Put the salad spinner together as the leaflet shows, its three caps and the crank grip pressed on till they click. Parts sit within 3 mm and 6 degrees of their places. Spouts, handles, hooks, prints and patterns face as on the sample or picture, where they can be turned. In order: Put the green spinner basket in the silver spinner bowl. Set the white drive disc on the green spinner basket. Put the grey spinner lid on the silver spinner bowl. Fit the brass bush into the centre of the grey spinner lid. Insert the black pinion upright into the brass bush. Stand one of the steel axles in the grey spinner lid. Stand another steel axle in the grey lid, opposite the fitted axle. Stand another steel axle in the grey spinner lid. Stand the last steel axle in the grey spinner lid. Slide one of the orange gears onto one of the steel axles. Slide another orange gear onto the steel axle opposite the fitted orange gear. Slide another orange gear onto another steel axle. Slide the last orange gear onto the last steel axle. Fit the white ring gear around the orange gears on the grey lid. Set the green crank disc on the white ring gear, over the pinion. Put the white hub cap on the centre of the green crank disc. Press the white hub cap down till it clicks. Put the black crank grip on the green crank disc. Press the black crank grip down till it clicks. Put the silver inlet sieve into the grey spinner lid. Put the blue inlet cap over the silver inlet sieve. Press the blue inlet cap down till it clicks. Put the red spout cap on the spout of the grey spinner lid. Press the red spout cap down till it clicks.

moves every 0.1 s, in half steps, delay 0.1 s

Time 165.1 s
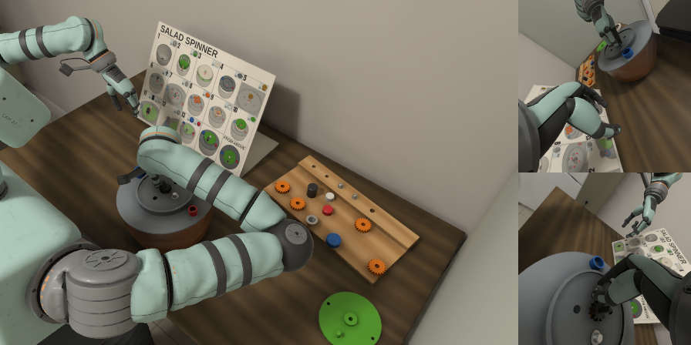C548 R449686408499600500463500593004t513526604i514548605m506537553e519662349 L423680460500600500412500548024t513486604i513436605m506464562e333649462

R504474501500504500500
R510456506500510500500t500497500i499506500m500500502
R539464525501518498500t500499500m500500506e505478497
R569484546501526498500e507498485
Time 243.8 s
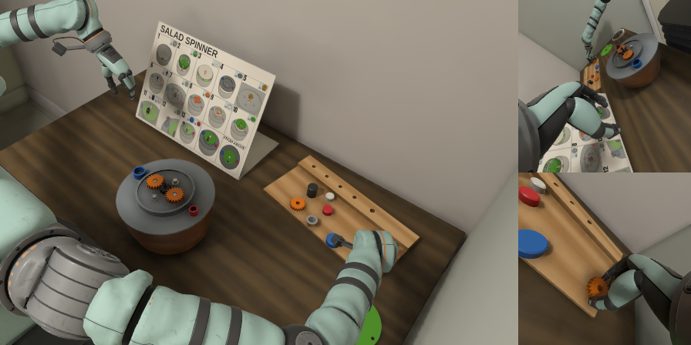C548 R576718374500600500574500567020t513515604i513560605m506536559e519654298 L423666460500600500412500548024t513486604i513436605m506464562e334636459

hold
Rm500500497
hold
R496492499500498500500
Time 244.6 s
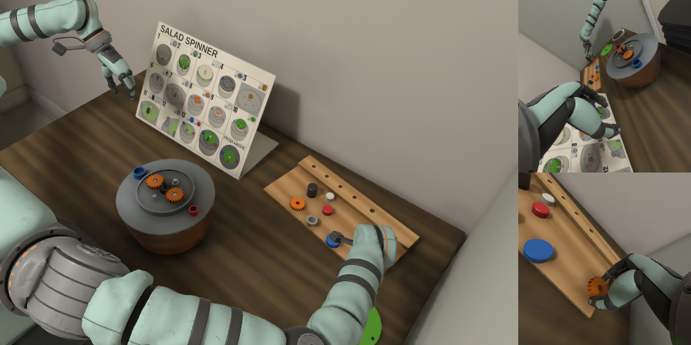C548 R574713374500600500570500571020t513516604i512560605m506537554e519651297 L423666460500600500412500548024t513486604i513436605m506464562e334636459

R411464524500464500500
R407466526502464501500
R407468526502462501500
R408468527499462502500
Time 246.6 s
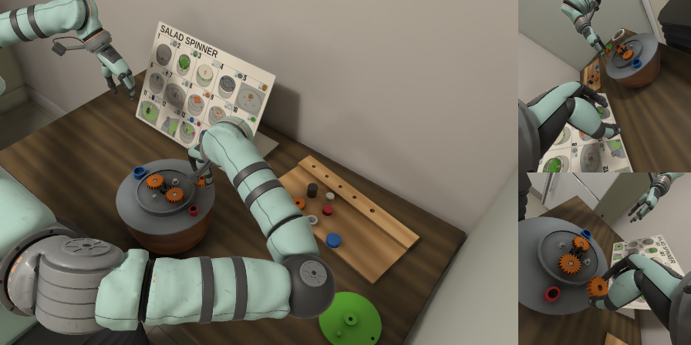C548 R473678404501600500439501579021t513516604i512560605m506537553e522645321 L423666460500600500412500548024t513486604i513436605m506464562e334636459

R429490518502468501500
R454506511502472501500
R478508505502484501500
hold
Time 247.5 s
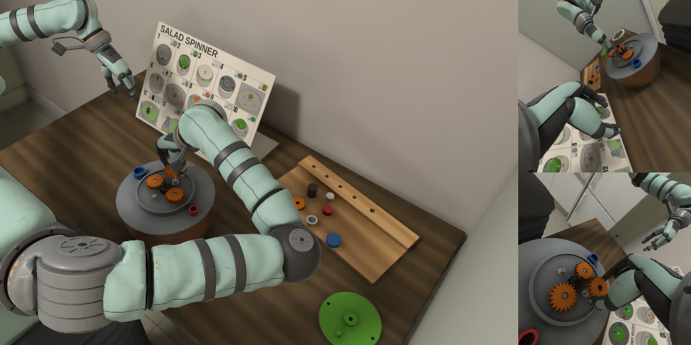C548 R459677409500600501422500562021t513516604i512560605m506537553e519647336 L423666460500600500412500548024t513486604i513436605m506464562e334636459

R501498496
hold
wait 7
R500500497
R500504497
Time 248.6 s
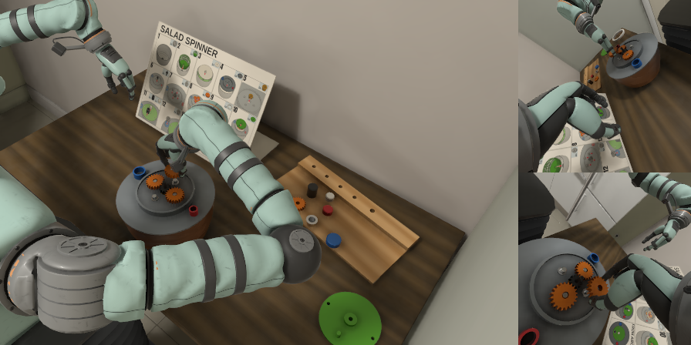C548 R460677408500600501422500562021t513516604i512560605m506537553e519647336 L423666460500600500412500548024t513486604i513436605m506464562e334636459

R500508497
R500508497
R497508497
R497508497
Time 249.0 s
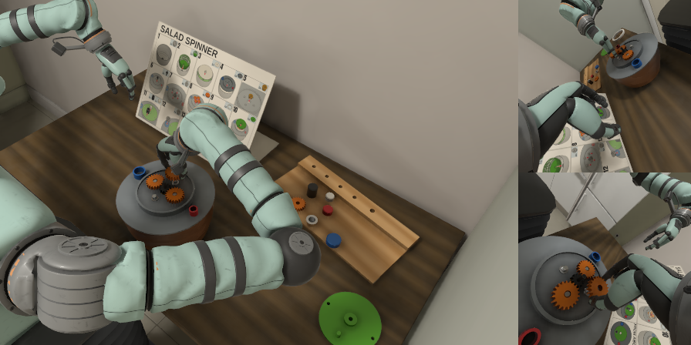C548 R460679408500600501422499563021t513516604i512560605m506537553e519648335 L423666460500600500412500548024t513486604i513436605m506464562e334636459

R498508496498498499500
R500508497
R500508497500500500500
R500508497
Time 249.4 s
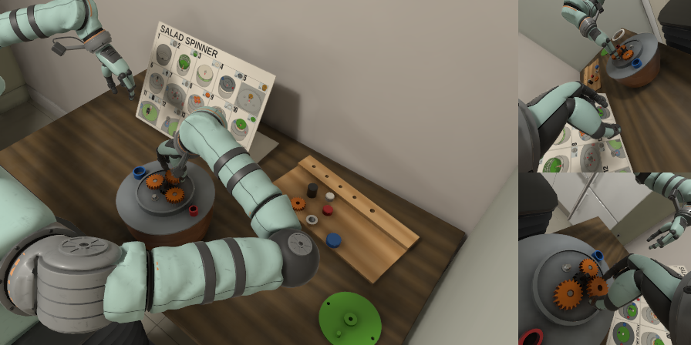C548 R459681408501600500421500562021t513516604i512560605m506537553e518649335 L423666460500600500412500548024t513486604i513436605m506464562e334636459

R500508497
R498508499
R498508499e496516502
R500508497
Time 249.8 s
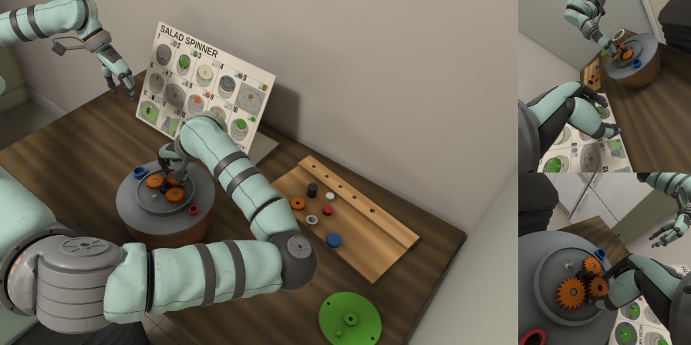C548 R459684408500600500422500562021t513516604i512560605m506537553e518651335 L423666460500600500412500548024t513486604i513436605m506464562e334636459

R500504497
R500500497
hold
hold
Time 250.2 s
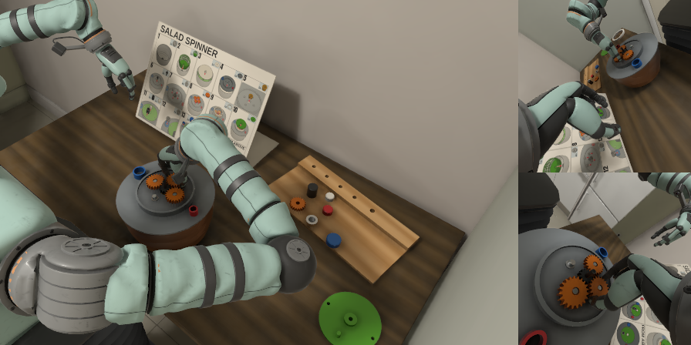C548 R459686408500600500422500562021t513516604i512560605m506537553e517653335 L423666460500600500412500548024t513486604i513436605m506464562e334637459

Rt501509499i501492499
R500496497t500503500i500497500
R500494497t500499500i500501500
Rt500499500
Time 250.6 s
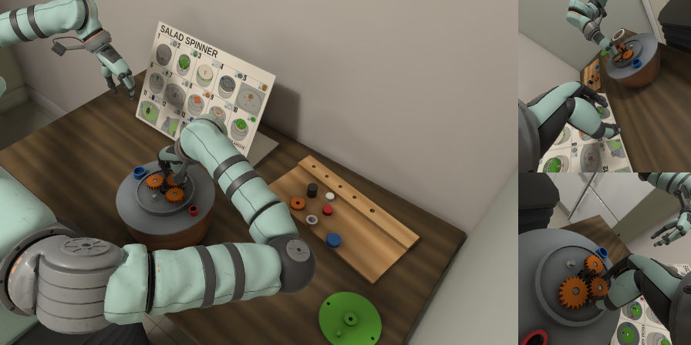C548 R459685408500600500422500562022t513515605i512562606m506537553e517653335 L423666460500600500412500548024t513486604i513436605m506464562e334637459

Rt500498500i500501500
Rt500498500i500502500
Rt500497500i500503500
Ri500503500
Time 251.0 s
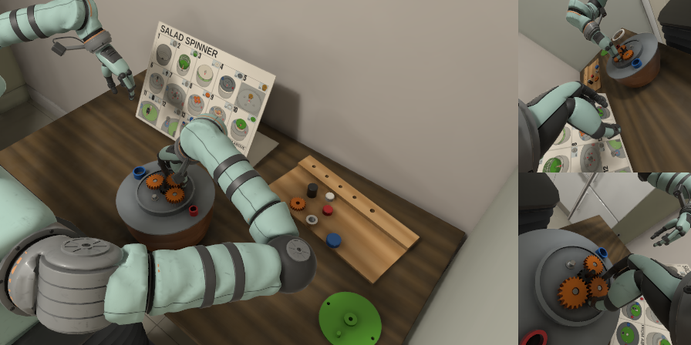C548 R459685408500600500422500562024t512513605i512563606m506537553e518653335 L423666460500600500412500548024t513486604i513436605m506464562e334637459

R501492498t500499500m500499504
R503474500500504500500m500500505
R511458499500508500500m500500505
R543474502500514500500m500500505
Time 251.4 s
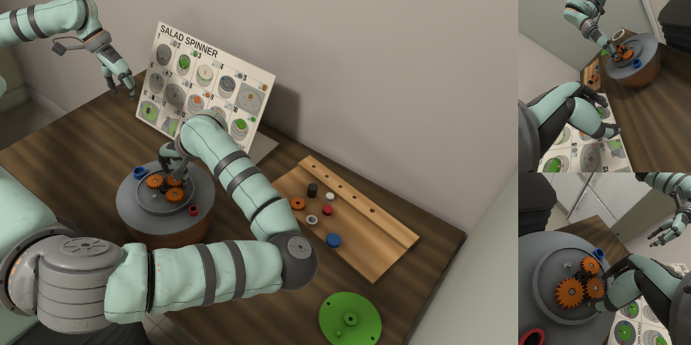C548 R460683408500600500422500563027t512511605i512566606m506537557e518651335 L423666460500600500412500548024t513486604i513436605m506464562e334637459

R579498507500520500500t500499500i500503500
R594512507500524500500t500498500m499500503
R596518508500522500500
R594520510500522500500i501502500m500500501
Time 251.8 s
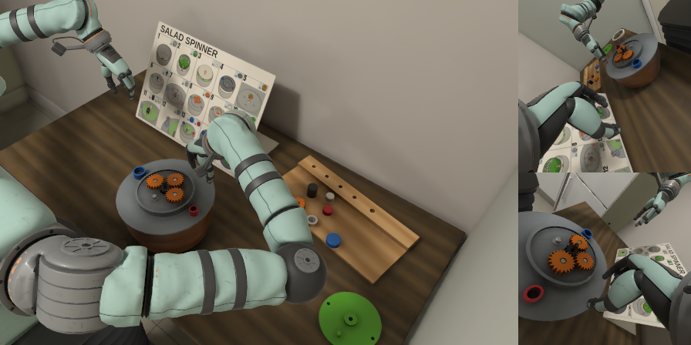C548 R474681410500600500432500573029t512511605i512568606m505537561e520648328 L423666460500600500412500548024t513486604i513436605m506464562e334637459

R593524509501522498500
R590528509501522498500
R589530507501522498500
R589534507501522498500
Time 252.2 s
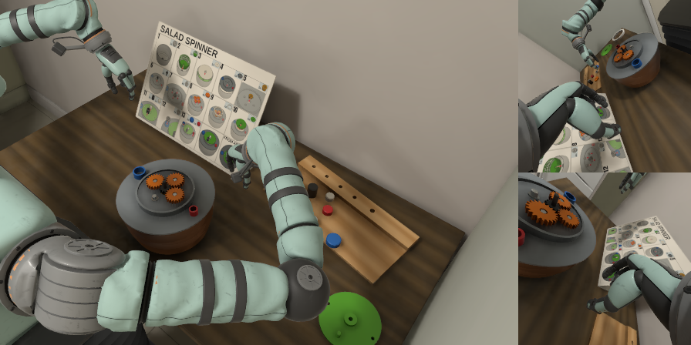C548 R495687412499600500445500584031t512510605i513570606m505537562e521650322 L423666460500600500412500548024t513486604i513436605m506464562e334637459

R587538509501522498500
R586542508498524499500
R583544508498524499500
R582544509501522498500
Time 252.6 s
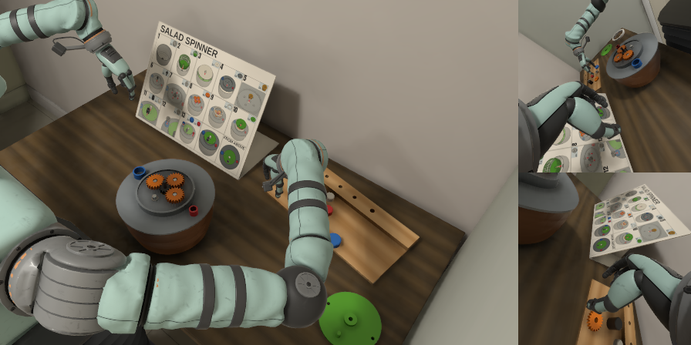C548 R518697414499600499463500593031t512510605i513570606m505537562e520654321 L423666460500600500412500548024t513486604i513436605m506464562e334637459

R577544508501520498500
R556546506501518498500
R531542503500516497500
R511524502
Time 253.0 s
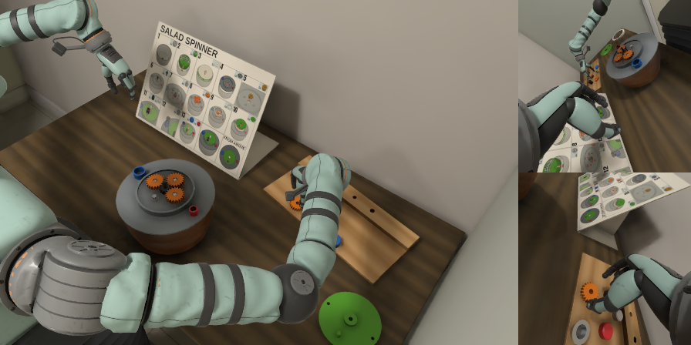C548 R533708416499600500477500597031t512510605i513570606m505537562e518658325 L423666460500600500412500548024t513486604i513436605m506464562e334637459

R500506500501502498500
hold
hold
hold
hold
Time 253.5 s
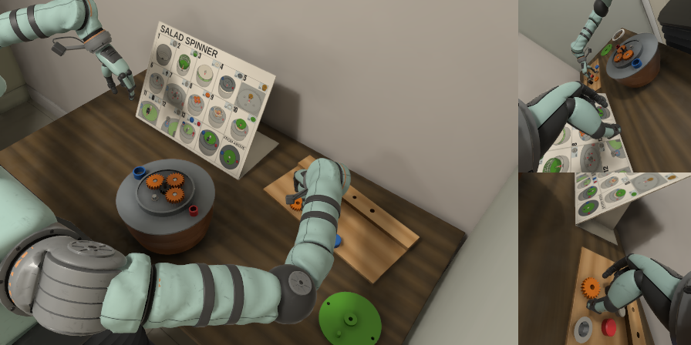C548 R534710416500600500479500598031t512510605i513570606m505537562e517660325 L423666460500600500412500548024t513486604i513436605m506464562e334637459

R497496500
hold
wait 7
R495514506
R494530513
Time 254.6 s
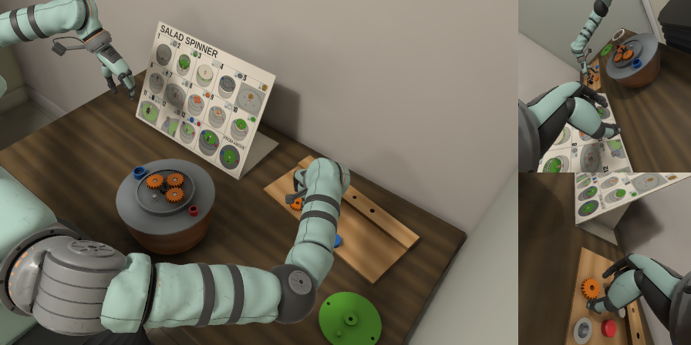C548 R533710417500600500479500598031t512510605i513570606m505537562e517660325 L423666460500600500412500548024t513486604i513436605m506464562e334637459

R497532510
R499524502
R497512497
hold
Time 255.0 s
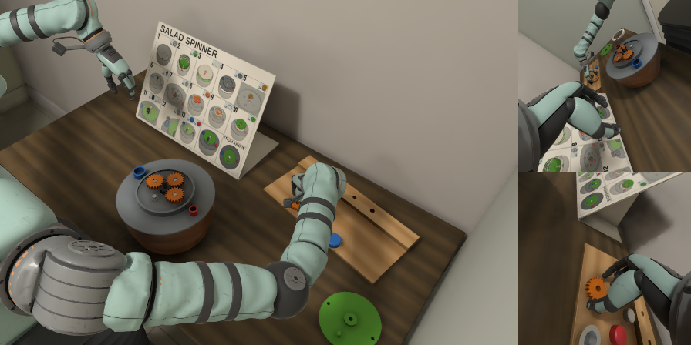C548 R533717419500600500479500598031t512510605i513570606m505537562e515663329 L423666460500600500412500548024t513486604i513436605m506464562e334637459

hold
Rt501503500i500498500
Rt501505500i500495500
Rt500505500
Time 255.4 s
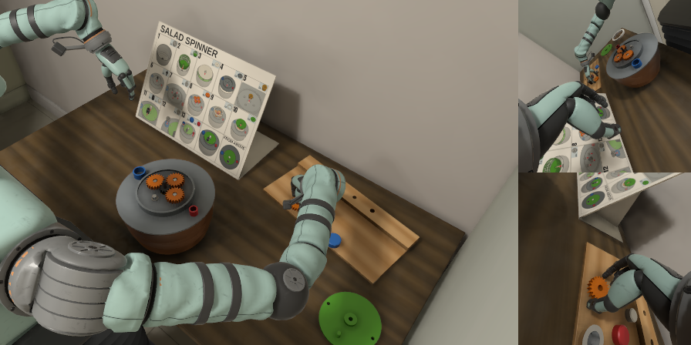C548 R533718419500600500479500598029t513511605i513569606m505537562e515663329 L423666460500600500412500548024t513486604i513436605m506464562e334637459

R500498497t500505500i500495500
Rt500504500i500495500
Rt500504500i500495500
Rt500504500i500494500
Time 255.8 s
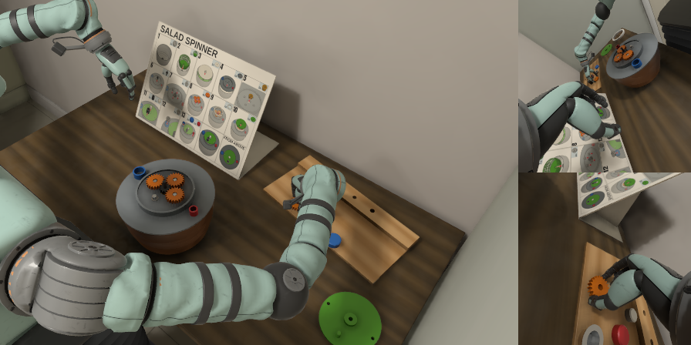C548 R533718419500600500479500598022t513516605i513564606m505537562e515663329 L423666460500600500412500548024t513486604i513436605m506464562e334637459

Rt500503499i500496499
Rt500507499i501492499m500500498
Rt500511498i501489498m500500497
hold
Rt501512498i501488498m500500497
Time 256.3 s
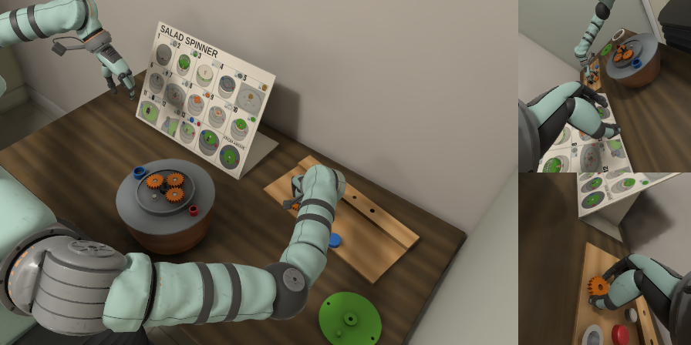C548 R533718419500600500479500598020t513517605i513563605m505537561e515663329 L423666460500600500412500548024t513486604i513436605m506464562e334637459

hold
Rm500500497
hold
R498494499
R495472496500498500500m500500498
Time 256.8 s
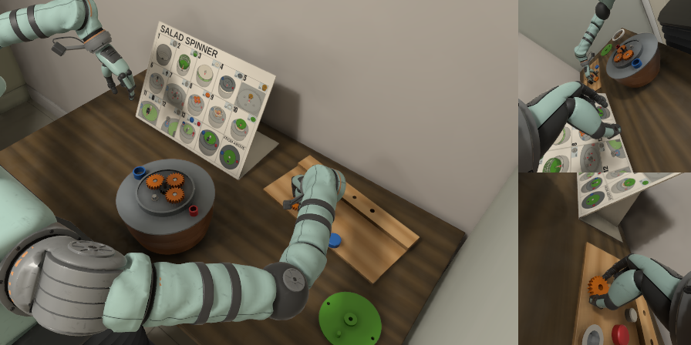C548 R533718419500600500479500598019t512517605i512562605m506537556e515663329 L423666460500600500412500548024t513486604i513436605m506464562e334637459

R487448491500492500500
R461438475500486500500
R439436461500482500500m500500498
R428438454500482500500
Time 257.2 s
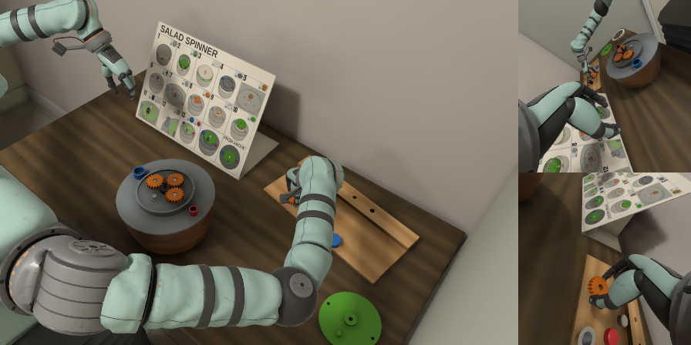C548 R527707415500600500472500596019t513517605i512562605m506537555e518660324 L423666460500600500412500548024t513486604i513436605m506464562e334637459

R424438453499480502500
R424438453499480502500
R424440456500480503500
R422444459500480503500
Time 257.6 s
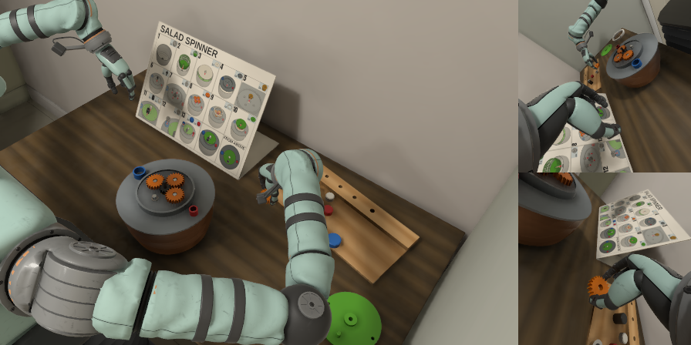C548 R511694405501600500458500591019t513517605i512562605m506537553e521653313 L423666460500600500412500548024t513486604i513436605m506464562e334637459

R418446461499480502500
R412450467499478502500
R407454476499478502500
R402460482499480502500
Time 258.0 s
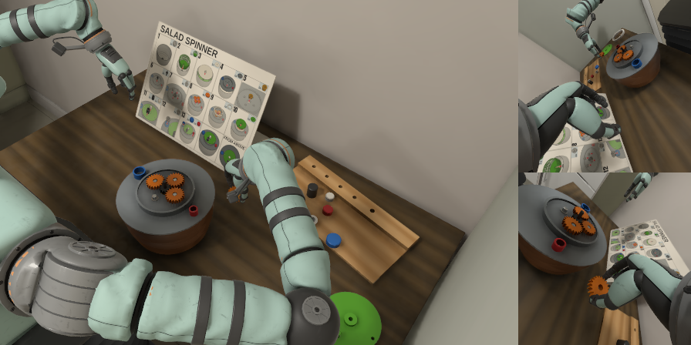C548 R495684398501600500446500584019t513517605i512562605m506537553e522646308 L423666460500600500412500548024t513486604i513436605m506464562e334637459

R400468488500480503500
R397474494500480503500
R396476498499480502500
R395480499499480502500
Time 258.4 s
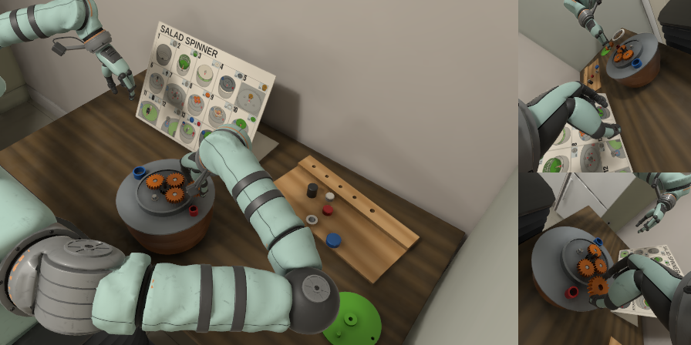C548 R473678396501600500434500575019t513517605i512562605m506537553e523644315 L423666460500600500412500548024t513486604i513436605m506464562e334637459

R401484499500480503500
R422498499500482503500
R449512498500486500500
R476512498500492500500
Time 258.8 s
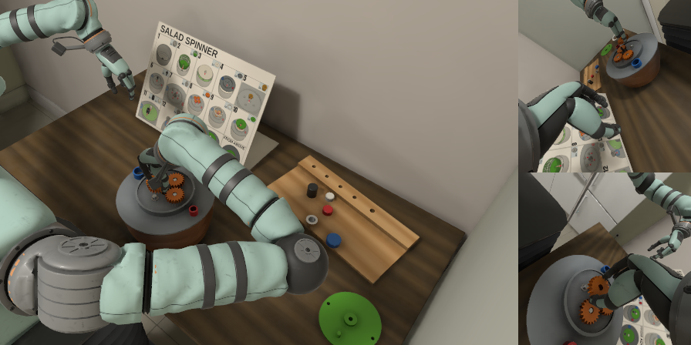C548 R451676396500600500423500564019t513517605i512562605m506537553e521645330 L423666460500600500412500548024t513486604i513436605m506464562e334637459

R494502498
R500498497
hold
hold
hold
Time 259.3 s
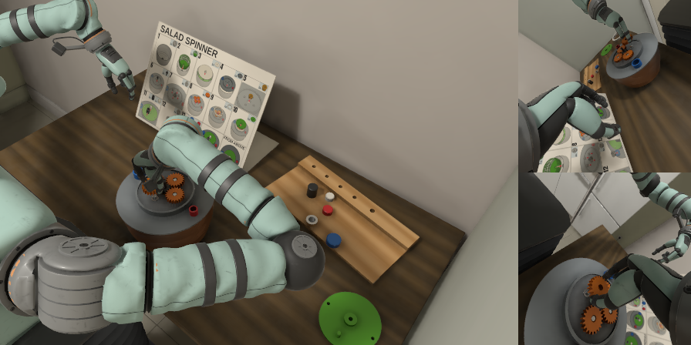C548 R450677396500600500422500562019t513517605i512562605m506537553e520647333 L423666460500600500412500548024t513486604i513436605m506464562e334637459

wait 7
R500498497
hold
hold
R500498497
R500502497
R500506497
R500508497
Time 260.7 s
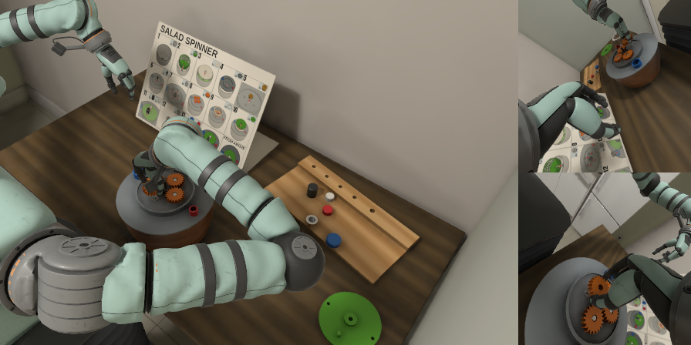C548 R450678396500600500422500562019t513517605i512562605m506537553e520647332 L423666460500600500412500548024t513486604i513436605m506464562e334637459

R500508497
R500508497
R500508497
R500508497
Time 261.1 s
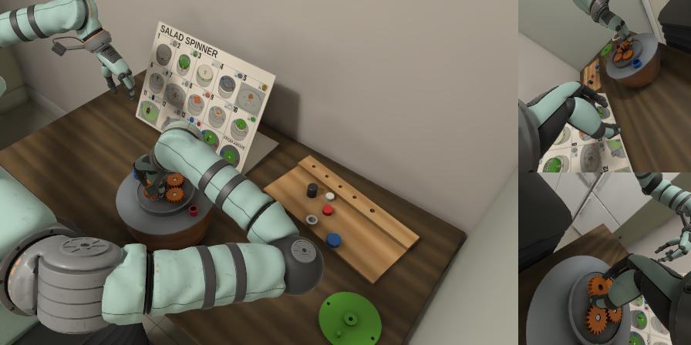C548 R450680396500600500422500562019t513517605i512562605m506537553e520649332 L423666460500600500412500548024t513486604i513436605m506464562e334637459

R500508497
R500508497
R500508497
R498508496e495518496
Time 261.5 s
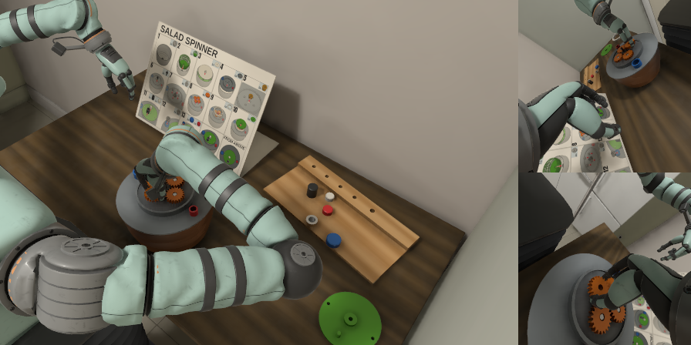C548 R450683396500600500422500562019t513517605i512562605m506537553e519651331 L423666460500600500412500548024t513486604i513436605m506464562e334637459

R498508496e495518496
R500508497e497512497
R501508498e498508499
hold
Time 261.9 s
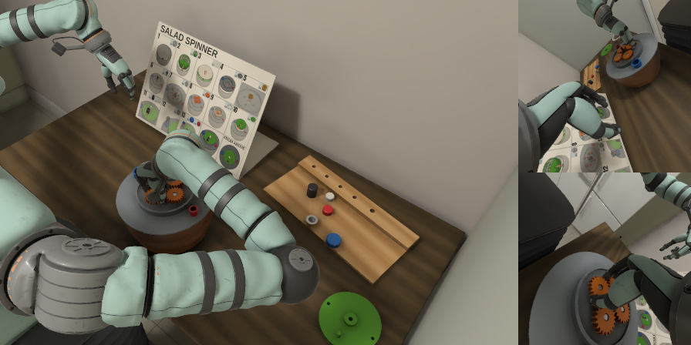C548 R450685396500600500422500562019t513518605i512562606m506537553e518653330 L423666460500600500412500548024t513486604i513436605m506464562e334637459

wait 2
R498498499t501508498i501491498m500501500
Rt500503500i500497500
R500496497t500499500i500501500m500499500
Rt500499500i500502500m500499500
R500496497t500499500i500502500
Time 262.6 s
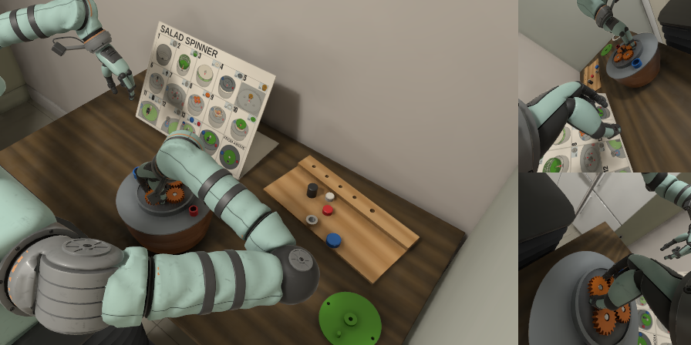C548 R450685396500600500422500562021t512516605i512563606m506537553e518654331 L423666460500600500412500548024t513486604i513436605m506464562e334637459

Rt500498500i500502500
Rt500496500i500503500
Rm500500502
Ri500501500m500500505
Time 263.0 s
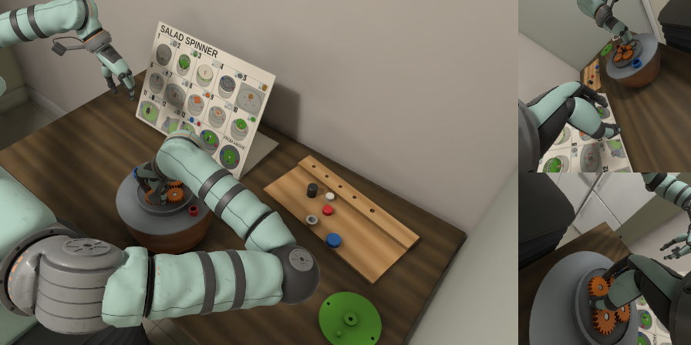C548 R450685395500600500422500562024t512514605i512566606m506537553e519653330 L423666460500600500412500548024t513486604i513436605m506464562e334637459

Rm500500505e486542498
Rm500500505e469582500
R498498499m500500504e456592502
Rm500500503e448590505
